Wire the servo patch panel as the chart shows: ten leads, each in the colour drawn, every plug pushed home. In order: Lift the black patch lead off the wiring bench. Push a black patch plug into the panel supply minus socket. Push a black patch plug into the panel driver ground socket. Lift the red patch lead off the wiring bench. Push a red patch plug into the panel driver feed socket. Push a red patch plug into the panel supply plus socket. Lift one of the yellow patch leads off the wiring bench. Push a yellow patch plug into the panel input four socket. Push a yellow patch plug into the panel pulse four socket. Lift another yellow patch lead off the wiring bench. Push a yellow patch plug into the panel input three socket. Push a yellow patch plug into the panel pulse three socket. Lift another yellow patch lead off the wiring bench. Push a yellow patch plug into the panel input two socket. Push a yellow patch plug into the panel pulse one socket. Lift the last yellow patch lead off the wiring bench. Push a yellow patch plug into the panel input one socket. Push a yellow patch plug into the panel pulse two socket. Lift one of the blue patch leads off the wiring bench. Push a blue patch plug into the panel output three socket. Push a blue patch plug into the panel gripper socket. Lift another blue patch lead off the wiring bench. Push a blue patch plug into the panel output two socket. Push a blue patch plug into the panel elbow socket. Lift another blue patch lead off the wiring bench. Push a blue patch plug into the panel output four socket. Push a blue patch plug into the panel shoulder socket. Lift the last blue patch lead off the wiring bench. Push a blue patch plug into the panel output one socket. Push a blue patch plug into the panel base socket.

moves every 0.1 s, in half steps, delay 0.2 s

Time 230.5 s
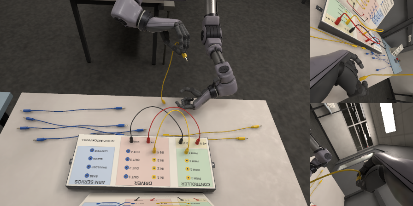C553 R525613393551569449584448515004t515535624i521556626m505553625r489548622l471550609e479634479 L534688403409515538527452584034t515483620i524417624m505451599r489461583l474466569e579663488

Lt500510499i501494499m500479501r496459505l490452506
Lt500505499m500489499r499484498l495475494
Lr499494499l498490495
Ll499495497
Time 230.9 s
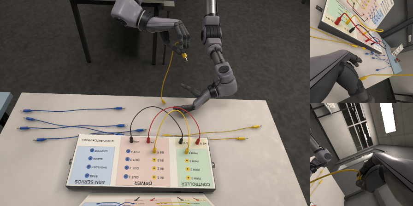C553 R525613393551569449584448515004t515535624i521556626m505553625r489548622l471550609e479634479 L534688403409515538527452584096t515511623i526395625m505400625r484398622l462405607e579663488

hold
Ll500499500
hold
hold
hold
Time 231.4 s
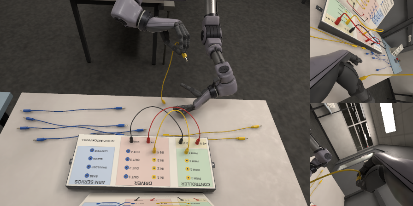C553 R525613393551569449584448515004t515535624i521556626m505553625r489548622l471550609e479634479 L534688403409515538527452584096t515512623i526396625m505394625r484394622l460398603e579663488

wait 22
Ri499484493m500498499
hold
hold
hold
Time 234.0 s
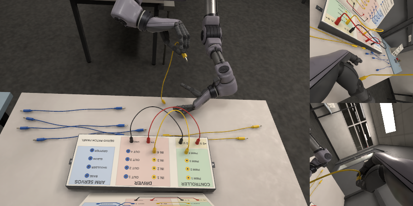C553 R525613393551569449584448515004t515535624i521556626m505553625r489548622l471550609e479634479 L534688403409515538527452584096t515512623i526396625m505394625r484394622l460398603e579663488

hold
hold
hold
hold
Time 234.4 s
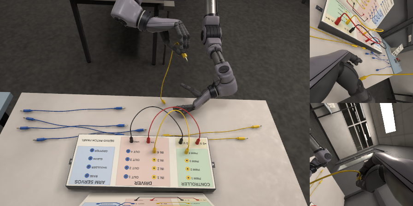C553 R525613393551569449584448515004t515535624i521555626m505553625r489548622l471550609e479634479 L534688403409515538527452584096t515512623i526396625m505394625r484394622l460398603e579663488

L498500500496502498500t500494501i500502500m500502500r500502500l500501501
L496502500492504494500t500491501i499505500m500506500r500505500l501504502
L494504500486508490500t500488501i499508500m500509500r501508500l501506503
L494506500480510486500t500489500i499509499m500510500r501510500l502507503
R500498500 L492506500476512484500t500489500i499509499m500510500r501510500l501506503
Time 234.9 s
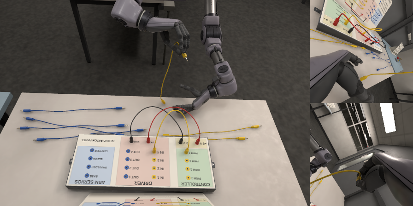C553 R525613393551569449584448515004t515535624i521555626m505553625r489548622l471550609e479634479 L534689403410520539528455585090t515505624i525401626m505398625r484397622l461401605e579662488

R500498500 L492508500474516482500t500489500i499509500m500511500r501511500l501506502
L492508498474516482500t500489500i499510500m500511500r501511500l501507502
L492506498472516482500t500489500i499511500m500511500r501511500l502508502
R500498500 L494506500472516482500t500489500i499511500m500511500r501510500l502509501
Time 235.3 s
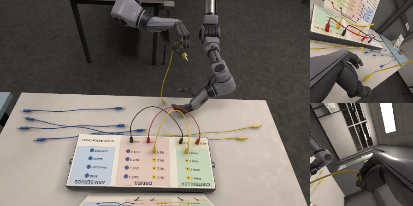C553 R525612393551569449584448515004t515535624i521555626m505553625r489548622l471550609e479634479 L532691404418538543532468589064t515491624i524413625m505411625r485411622l463409608e576661486

L494506498474516482500t500491500i499511500m500511500r501510500l502510500
L494504498474518482500t500498500i500505500m500510500l502510500
L496504496474518482500t500498500i500504500m500505500r500505500l502509500
R500498500 L498504496476518482500t500501500i500501500m500499500r500505500l501505500
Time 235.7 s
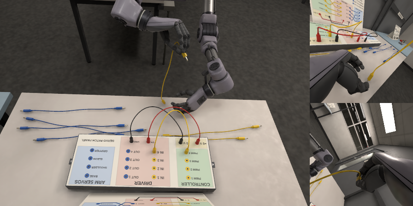C553 R525612393551569449584448515004t515535624i521555626m505553625r489548622l471550609e479634479 L531693403430557543540482590037t515479624i523427625m505425625r487424622l465421609e573659486

L498504498476518482500t500494499i500504500m500500499l501503500
L498502496476518482500t499500500i500501500m500502500r500502500
L498502496476518482500t500499500m500501500l500501500
L500500494476520482500t501491498i500504499m500502500
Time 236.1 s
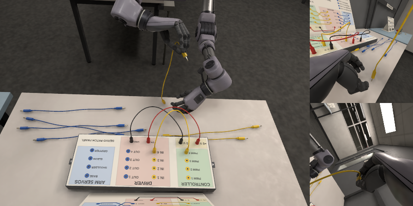C553 R525612393551569449584448515004t515535624i521555626m505553625r489548622l471550609e479634479 L531695402444574539550493586032t515476624i523430625m505428625r487430622l467428609e570657485

R500498500 L500500494476520482500t500499500i500500501m500501500
L500500494478520482500t500497500i500502500
L502500494478520482500t500505501i500498500
L502498494480520482500
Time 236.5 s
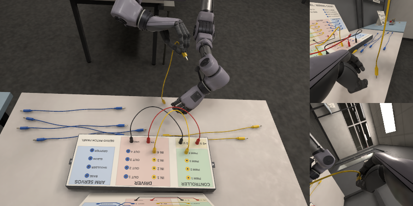C553 R525612393551569448584448515004t515535624i521555626m505553625r489548622l471550609e479634479 L532695401461587531562501578027t515473623i522431625m505430625r487430622l467429609e567655484

L500496494482518484500
R500498500 L500498496486512488500
L502498496492508492500
hold
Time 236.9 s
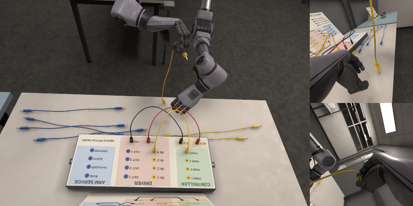C553 R525612393551569449584448515004t515535624i521555626m505553625r489548622l471550609e479633479 L533695399475594522573503568031t515476624i523430625m505430625r487430622l467429609e564653484

L500498500498500500500
hold
hold
L500500498
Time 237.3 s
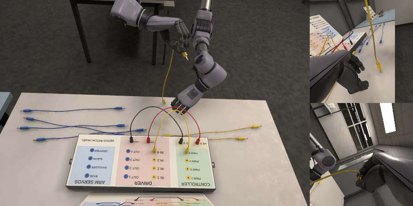C553 R525611393551569449584448515004t515535624i521555626m505553625r489548622l471550609e479633478 L533695399478596520574504567031t515476624i523430625m505430625r487430622l467429609e564653484

hold
hold
L494502500502502500500
L488506498502504502500
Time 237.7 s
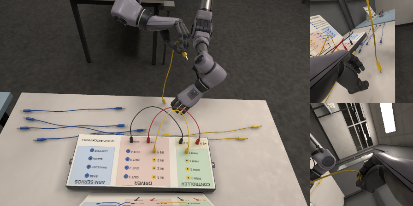C553 R525611393551569449584448515004t515535624i521555626m505553625r489548622l471550609e479633478 L533695399478596520574504567031t515476624i523430625m505430625r487430622l467429609e564653484

R500498500 L476510498504506504500
R500496500 L466512502506506504500
L458512510504508504500
L456510516502508504500
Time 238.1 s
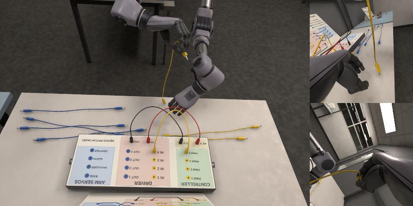C553 R525611393551569448584448515004t515535624i521555626m505553625r489548622l471550609e479633478 L529697399477594523577503564031t515476624i523430625m505430625r487430622l467429609e563648482

L462510522502504502500
L470510526
L482506524
Rt504516495 L494502518
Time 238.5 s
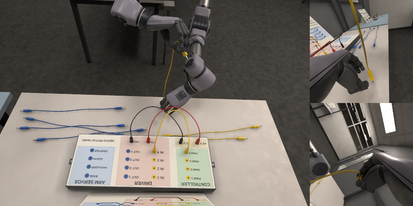C553 R525611393551569449584448515004t515535624i521555626m505553625r489548622l471550609e479633478 L520699403476594526579503561031t515476624i523430625m505430625r487430622l467429609e559647482

L500500508
hold
hold
Rt504518494m500499500
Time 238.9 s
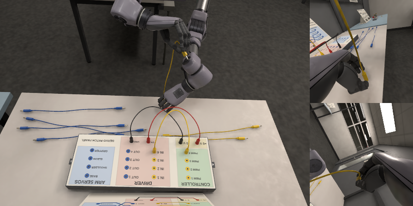C553 R525611393551569449584448515005t515534624i521555626m505553625r489548622l471550609e479633478 L519699406476594526579503561031t515476624i523430625m505430625r487430622l467429609e557655486

hold
hold
Rt503519493i499484493 L502498500
Ri499483493m500498499
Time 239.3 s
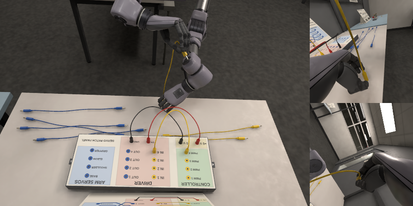C553 R525611393551569449584448515004t515535624i521555626m505553625r489548622l471550609e479633478 L519699406476594526579503561031t515476624i523430625m505430625r487430622l467429609e557655486

Rt503520493
hold
Rt504520492
hold
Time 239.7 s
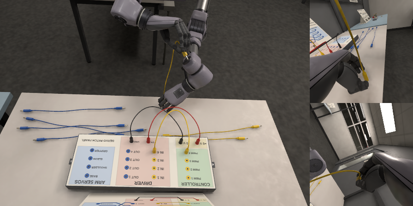C553 R525611393551569449584448515004t515535624i521555626m505553625r489548622l471550609e479633478 L519699406476594526579503561031t515476624i523430625m505430625r487430622l467429609e557655486

hold
Rt504519493 L496500502t500498500i500502500m500502500r500502500l500502500
L494502506t500495499i500501500m500501500r500505500l501505500
Lt500499500r500502500l500501500
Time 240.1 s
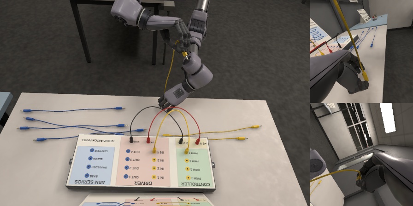C553 R525611393551569449584448515004t515536624i521556626m505553625r489548622l471550609e479633478 L519699406476594526579503561031t515476624i523430625m505430625r487430622l467429609e557655486

L498500502t500497500i500503500m500503500r500504500l501503500
Li500504500m500504500r501506500l501505500
Lt500497500m500504500l501505500
Lt500497500i500504500m500504500r501506500l501505500
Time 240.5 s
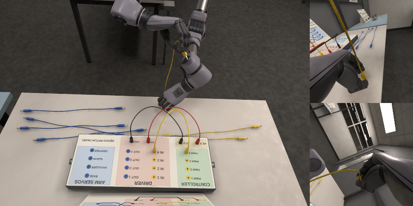C553 R525611393551569449584448515004t515535624i521556626m505553625r489548622l471550609e479633478 L518699407476594526579503561025t515473624i522433625m505433625r488434622l468432609e556656487

Lt499497500i500504500m500504500r501506500l501505500
Lt499497500i500504500m500504500r501506500l501505500
Lt500497500i500504500m500504500r501506499l501506500
Lt500497500i500504500m500504500r501506499l501506500
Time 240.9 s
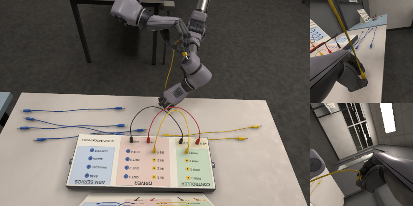C553 R525611393551569449584448515004t515535624i521556626m505553625r489548622l471550609e479633478 L518699407476594526579503561017t515470624i522438625m505438625r488442622l469439609e556656487

Lt500497500i500504500m500504500l501506500
Lt500501500i500505500m500504500r500502500
Li500499500m500505500
Lm500505500
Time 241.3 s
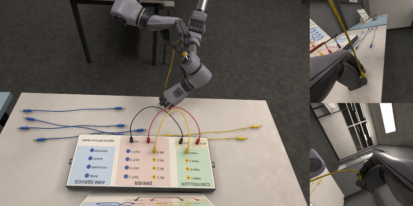C553 R525611393551569449584448515004t515535624i521556626m505553625r489548622l471550609e479633478 L518699407476594526579503561010t515467624i521441625m505443625r489449621l471447610e556656487

Li500498500m500505500
Lt501491498i499506499m500500499
Lt501484495i499510497m500501498
Lt501487497i499507498
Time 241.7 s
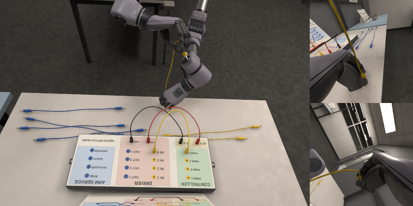C553 R525611393551569449584448515004t515535624i521556626m505553625r489548622l471550609e479633478 L518699407476594526579503561010t515469624i522441625m505447626r489449621l471448610e556656487

R498500500 Lt501488496i499507497m500504498
R496506498504502500500 L498492500t502486496i499508497m500505498
R490516498508506502500t503519493i498481492 L498480502502500500500t502485495i499509497
R482530496516510506500 L498462502t502484495i499510497m500506498r500501500l500501500
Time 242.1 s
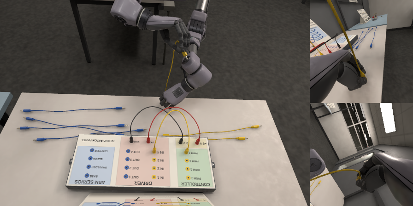C553 R525611393551569449584448515004t515535624i521556626m505553625r489548622l471550609e478633478 L518699407476594526579503561006t515465624i521443625m505445625r489449621l471448610e556656487

R474542496522514506500 L500446500
R468550496526518508500 L504432494496500500500m500506497l500501500
R464554498528522508500 L508426488490500500500
R464552498530522508500 L516424484486500500500
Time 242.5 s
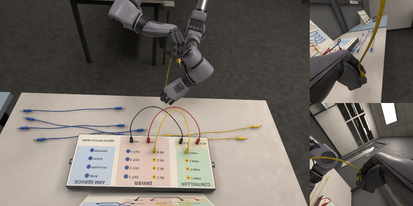C553 R520619392544577454587450500004t515535624i521556626m505553625r489548622l471550609e478636479 L518690407476593526579503561005t515465624i521443626m505446625r489450621l471449610e556655487

R462554500530522508500 L524424482482500500500
R464548500528524506500t504522492i498480491m500496498 L532426480482498498500
R462550502528526506500 L540424480480498498500
R462546504528526506500 L548422480478496498500
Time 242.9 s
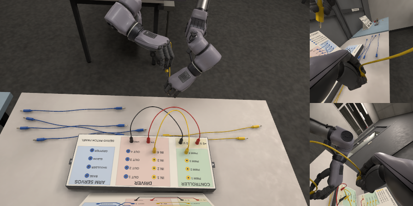C553 R512631393533588466587457475004t515535624i521556626m505553625r489548622l471550609e477640480 L522673403476596515579510561005t515465624i521444626m505446625r489450621l471449610e556653485

R464544506526526506500t504522491 L552424480478496498500t502483494i499511496r500501500
R464542506524524506500 L556424482476496498500t502484494i499510496
R470536506520522506500 L552434486478496498500
R478526504514516504500 L540452490484496498500
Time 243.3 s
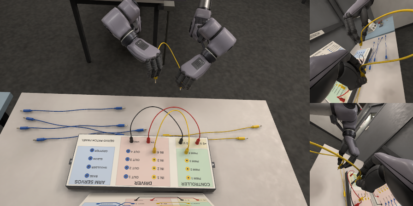C553 R503641394525595480581468450004t515536624i521556626m505553625r489548622l471550609e476645481 L533656397477597498577520560005t514465624i521444626m505446625r489450621l471449610e561650483

R488514502508510502500 L522472494492498498500
R494506502 L510488496
L502496498498500500500
hold
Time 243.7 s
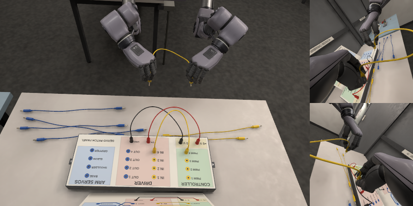C553 R499646395521597486575475439004t515536624i521556626m505553625r489548622l471550609e476648482 L540647395479597487576525560005t514465624i521444625m505446625r489451621l471449610e566649482

hold
R500500500502500500500
hold
R500500500500500500500
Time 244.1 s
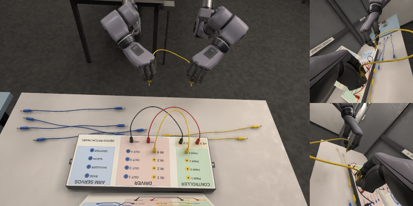C553 R499646396520597486575475439004t515536624i521556626m505553625r489548622l471550609e476648483 L540647395479597486576525560005t514465624i521444625m505446625r489451621l471449610e566649481

B503500500
B512501500
L500498498 B524502500
B536504500
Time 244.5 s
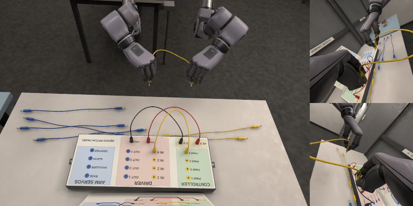C553 R499647395520597487575476439004t515536624i521556626m505553625r489548622l471550609e476648482 L540647394479597486576525560005t514465624i521444625m505446625r489451621l471449610e566649481

R500496492 B546505500
B554505499
B560505499
B563506500
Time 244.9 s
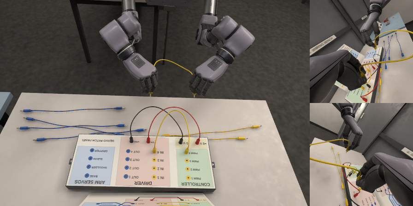C553 R500647378521597487575476439004t515536624i521556626m505553625r489548622l471550609e477648468 L542647377479597486576525560005t514465624i521444625m505446625r489451621l471449610e567649467

B562506500
B560506500
B555505500
B546504500
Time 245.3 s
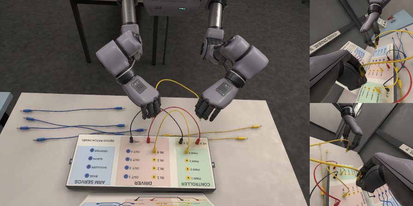C553 R502646350521597487575476439004t515536624i521556626m505553625r489548622l471550609e479648441 L544646350479597486576525560005t514465624i521444625m505446625r489451621l471449610e569649440

L500502504 B537503499
B525503499
B513502500
hold
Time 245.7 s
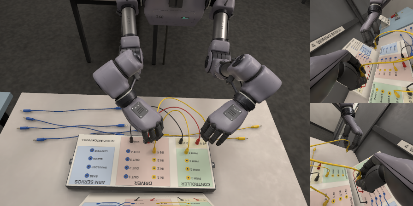C553 R503646330520597487575476439004t515536624i521556626m505553625r489548622l471550609e480648419 L545646330479597486576525559005t514465624i521444625m505446625r489451621l471449610e570649418

Rt505521492i498479490
hold
hold
hold
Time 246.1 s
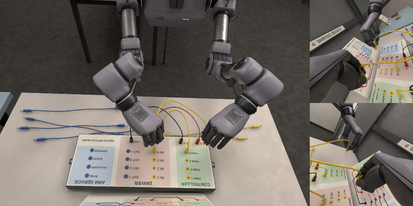C553 R503647329520597487575476439004t515536624i521556626m505553625r489548622l471550609e481648416 L545647329479597487576525559005t514465624i521444625m505446625r489451621l471449610e571649415

hold
hold
R502498496504500500500 L496500498502500502500
R504496490510502500500 L492500492506498504500
